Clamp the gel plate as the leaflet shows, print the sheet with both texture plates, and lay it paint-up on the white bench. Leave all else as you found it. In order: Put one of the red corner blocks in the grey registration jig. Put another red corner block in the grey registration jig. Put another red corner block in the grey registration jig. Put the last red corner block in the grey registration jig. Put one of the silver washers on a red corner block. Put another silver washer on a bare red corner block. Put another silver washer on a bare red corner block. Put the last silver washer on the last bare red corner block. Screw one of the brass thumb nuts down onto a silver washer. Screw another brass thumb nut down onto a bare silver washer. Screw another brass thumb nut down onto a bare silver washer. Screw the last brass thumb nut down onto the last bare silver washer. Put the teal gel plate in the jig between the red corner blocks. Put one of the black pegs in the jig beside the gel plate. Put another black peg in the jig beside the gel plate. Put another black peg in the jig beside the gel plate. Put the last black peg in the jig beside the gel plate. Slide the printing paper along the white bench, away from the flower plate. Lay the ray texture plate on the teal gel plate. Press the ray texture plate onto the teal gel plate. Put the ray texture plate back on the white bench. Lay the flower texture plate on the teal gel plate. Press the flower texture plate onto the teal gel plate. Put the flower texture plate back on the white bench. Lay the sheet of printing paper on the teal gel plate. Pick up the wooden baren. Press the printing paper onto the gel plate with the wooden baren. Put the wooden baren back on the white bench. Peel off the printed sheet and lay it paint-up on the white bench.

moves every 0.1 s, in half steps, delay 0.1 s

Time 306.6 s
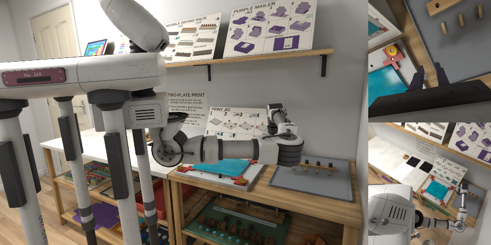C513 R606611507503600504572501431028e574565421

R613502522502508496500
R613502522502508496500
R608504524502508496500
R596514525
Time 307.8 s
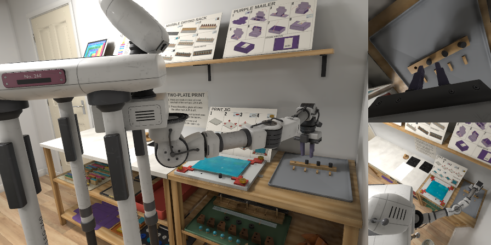C513 R643614515506600506566500425028e572563451

R501524504
R504544507
R504548507
R504536504e496510507
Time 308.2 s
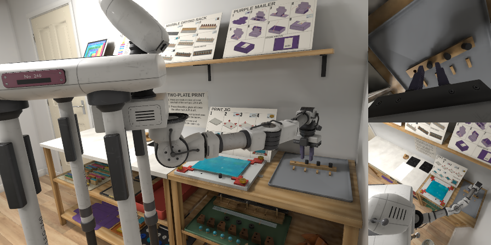C513 R644622516506600506566500425028e571566454

R500520500
hold
hold
R500500500500500500471
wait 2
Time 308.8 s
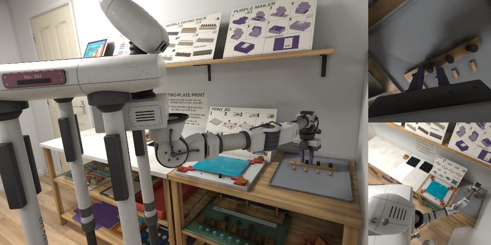C513 R644624516507600506566500425028e571567454

hold
hold
hold
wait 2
R499476499
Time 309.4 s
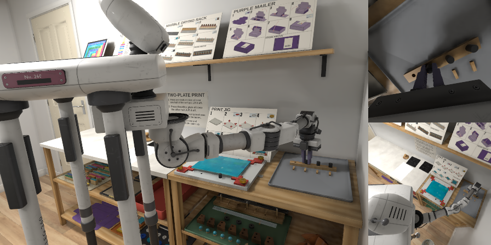C513 R644624516507600506566500425014e571567454

R493452498
R468440495500498500500
R434448491500496500500
R410468489501496501500e514494401
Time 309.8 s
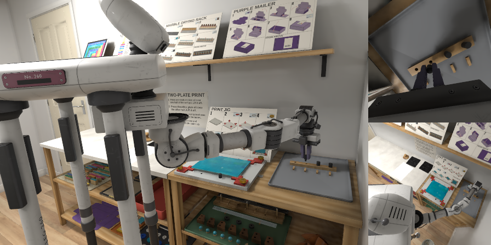C513 R637613515507600506567499426014e573564444

R396488492501494501500
R388500493501492501500
R388502493500492503500e499514438
R388502493500494503500e497508448
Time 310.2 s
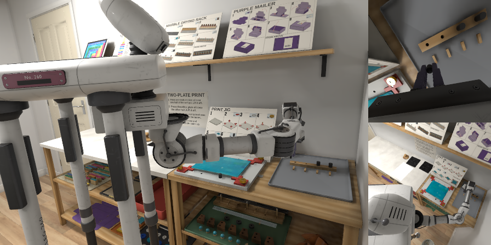C513 R614612513507600506571500429014e574565427

R387502495500494503500e497508459
R388504493500494503500e497508465
R390502495500494503500
R390502495500492503500
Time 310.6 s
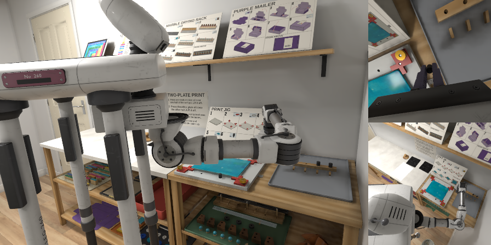C513 R593613512507600507573500432014e574567419

R387502495500492500500e497506486
R387502495500494500500e499502493
R388502493500494503500e499506499
R390502495500494503500e501506504
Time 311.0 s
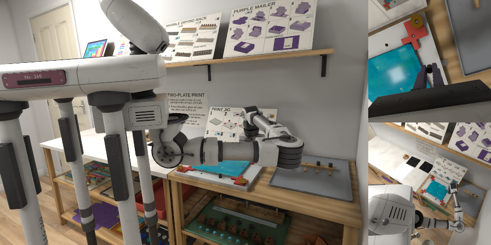C513 R570613510507600507576499435014e573568417

R390502495500492503500e501506516
R388504493499492501500e504502521
R388502493499494501500
R388504493500494503500
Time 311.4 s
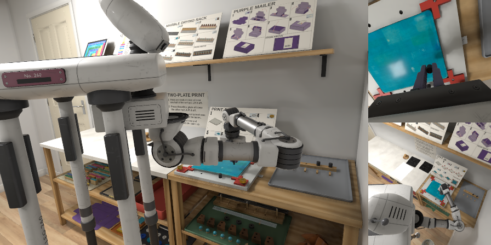C513 R546614509506600507580500440014e574568421

R390500495501492501500
R390502495500492500500e501496562
R393508495499494501500e500496569
R414526502500496503500e497508561
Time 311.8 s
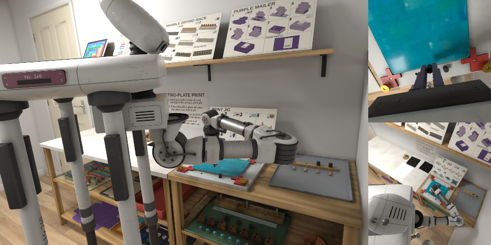C513 R523614507506600507583499444014e574568433

R439538509
R469528508
hold
hold
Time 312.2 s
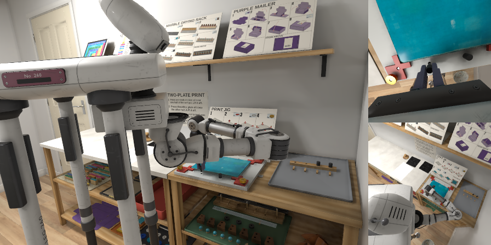C513 R512620508505600508583500445014e573571440

hold
hold
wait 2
R501504501
R503508503
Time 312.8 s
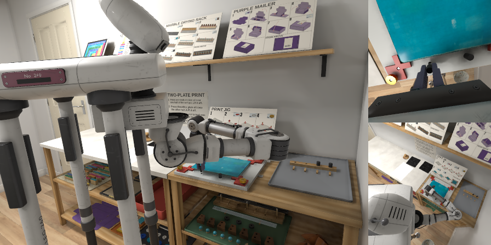C513 R512620508505600508583500445014e573571440

R503508503
hold
hold
hold
R499508501
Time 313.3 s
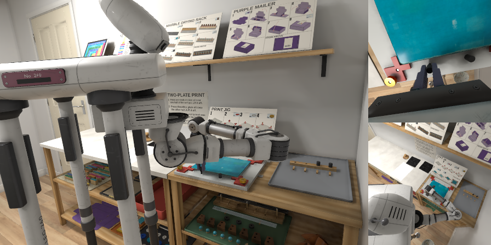C513 R513621509505600508583500445014e573572440

R499516501
R499520501
R499520499
R499514499
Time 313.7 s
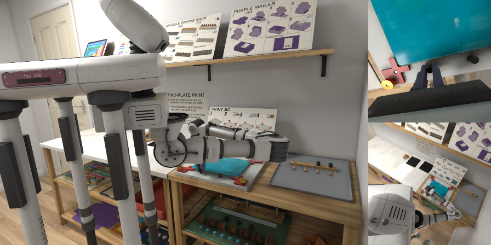C513 R512625509505600508583500445014e573573440

hold
hold
R500506500499500501514
hold
hold
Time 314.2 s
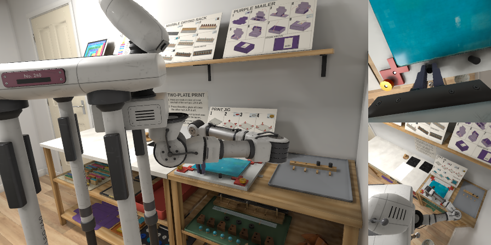C513 R512625509505600508583500445014e573574440

hold
hold
hold
hold
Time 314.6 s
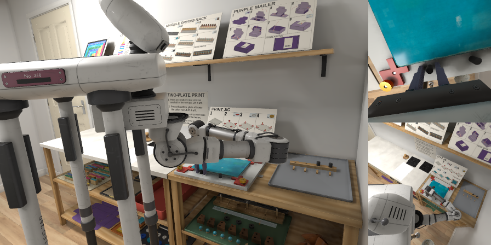C513 R512626509504600507583500445028e573574440

hold
R500478500
R504454499500500500503
R527438494501500499500
R554436490501502499500
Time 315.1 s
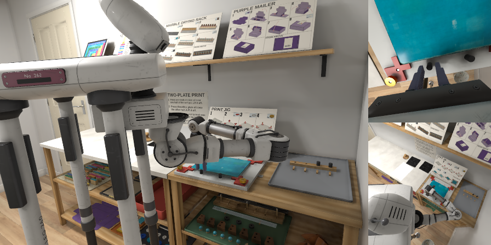C513 R514617508505600508583500445028e574570438

R582458493501504499500e504476435
R600484498500506497500e503490428
R608498500500508497500e499498432
R608500500501508499500e496502438
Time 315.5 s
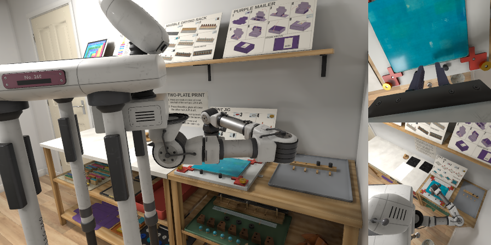C513 R537612507506599508580500441031e574568424

R609502498503508497500e494502445
R609500498503508497500
R609500498502508496500
R608500500502508496500
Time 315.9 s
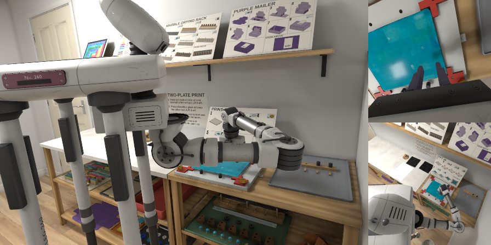C513 R557612507507599509577500437031e573568414

R608502500500508497500e498494483
R609500498501508499500e497494486
R608500500503506497500e499496496
R608500500503506497500e500496500
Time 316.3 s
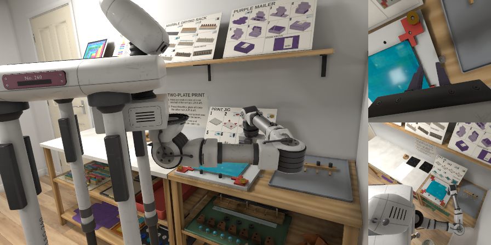C513 R583612507509599510574500432031e572568412

R606502498502508496500e501500507
R608500500502508496500e503494511
R608502500503508497500
R608502500503508497500
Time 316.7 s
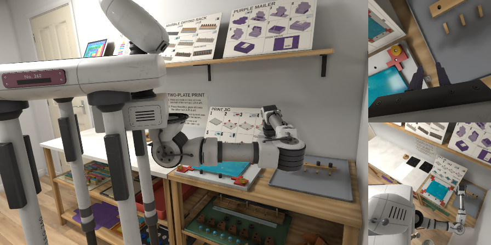C513 R603612507511599511570500429031e573567414

R608500500501508499500
R606500501500506497500e506490541
R606502501502508496500e505488543
R608502500502508496500e503490550
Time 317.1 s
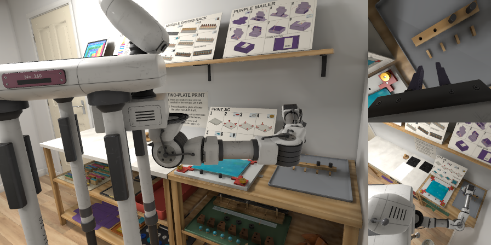C513 R626612507512599511566500425031e574566422

R608504500502508496500e503490561
R605504502502506496500e502490578
R590512511501504499500e497490592
R572520517
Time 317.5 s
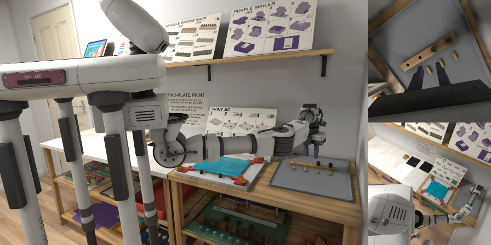C513 R648613507514598512563501422031e574564439

R541516514500502497500
hold
hold
hold
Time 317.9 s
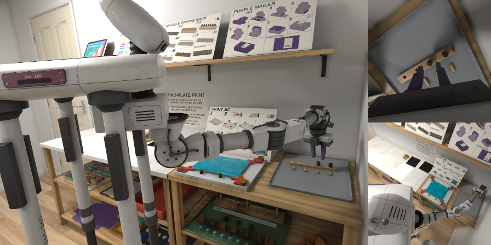C513 R653615508515598512562501422031e573564447

R500502503
hold
hold
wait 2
R501522501
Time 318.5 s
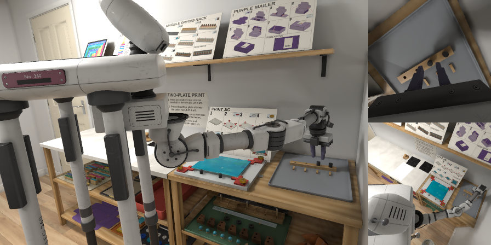C513 R653615509515598512562500422031e573564447

R504542502
R506546503
R506532503
R501516501
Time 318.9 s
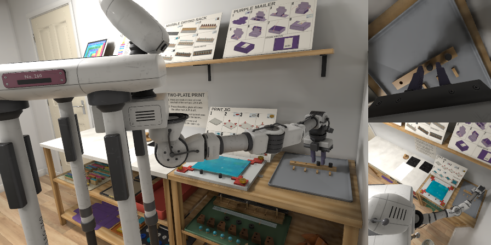C513 R654623509515598512562501422031e572568449

R500506500
hold
R500500500500500500469
hold
hold
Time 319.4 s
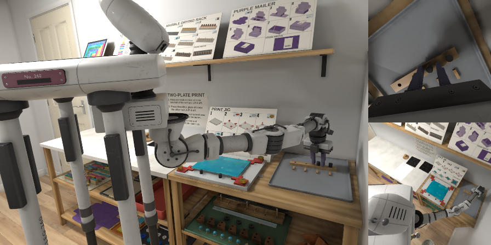C513 R654624509515598512562500422031e572568449

hold
hold
hold
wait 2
R500476500
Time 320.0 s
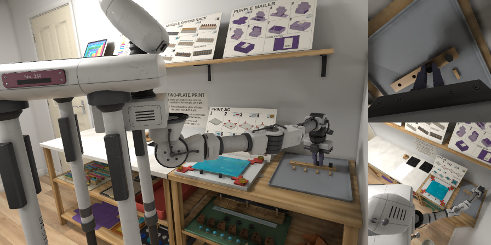C513 R654624509515598512562500422014e572568449

R493452498
R468442495
R441448490e512482411
R417464491
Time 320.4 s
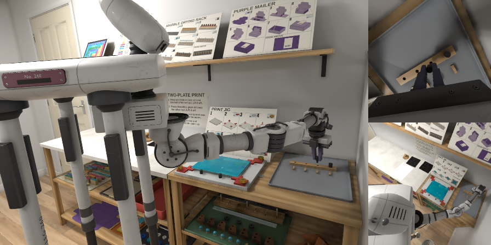C513 R648613508516598512562500421014e574564438

R398486492
R390498495
R390500495e493512429
R391498499e494506448
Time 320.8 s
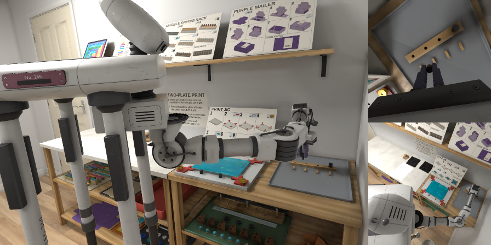C513 R629611507516598512562500421014e574566421

R390500503e494504459
R389502512501500501500e495510472
R392502520e497504486
R395504532500496503500
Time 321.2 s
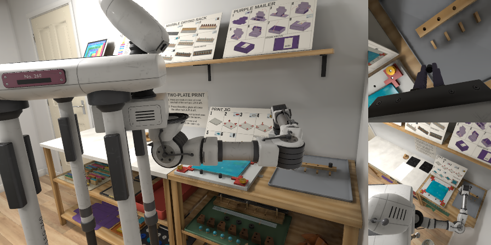C513 R606611508516598512562500421014e573567414

R399502542500490503500
R403502554500486503500
R407504562501486501500e506502552
R415506570500486500500e506496564
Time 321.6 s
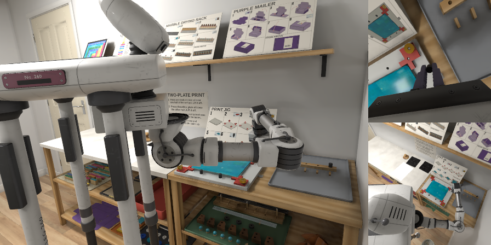C513 R582612519514598513568500427014e574568422

R420504576500484500500e504496571
R423504579499484501500e501496579
R426506579500486500500
R426506579500486500500
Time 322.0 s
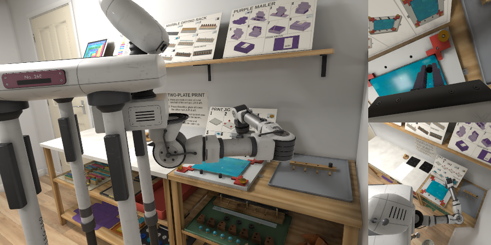C513 R568613534513598514575500434014e574567439

R426506579501486501500
R426508579501486501500e483498583
R429510579500486500500
R446524568501490499500
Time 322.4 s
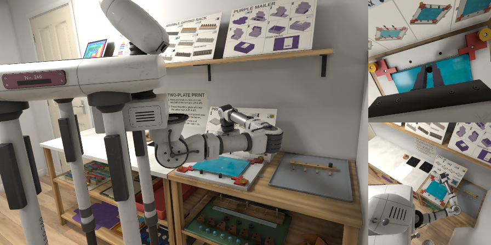C513 R550615553511598515582500443014e570567457

R468538550
R487528527501498501500
R496510510
hold
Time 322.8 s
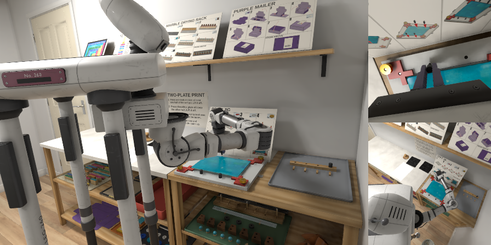C513 R546620560510598516584500445014e567570464

hold
hold
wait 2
R501504499
R502506496
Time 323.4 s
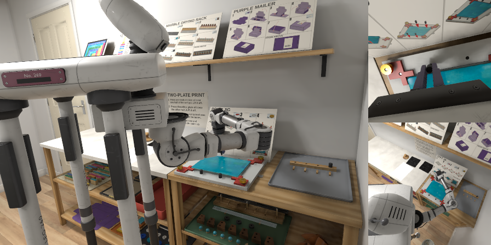C513 R546620560510598516584501445014e567570464

hold
hold
hold
R501508501
R501516501
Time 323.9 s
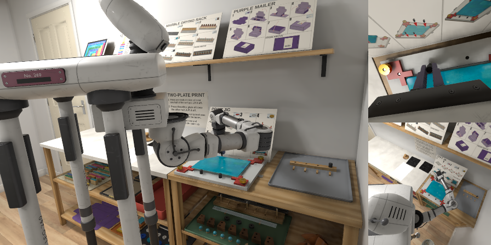C513 R546622559510598516584501445014e568571463

R500522500
R500522500
R500514500
hold
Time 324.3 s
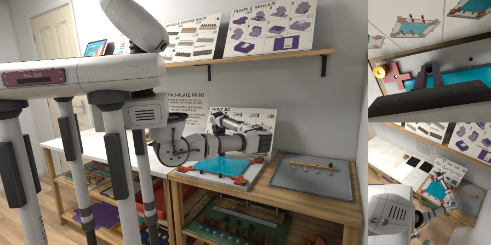C513 R546625559510598516584501445014e567573463

hold
R500506500500500500514
hold
hold
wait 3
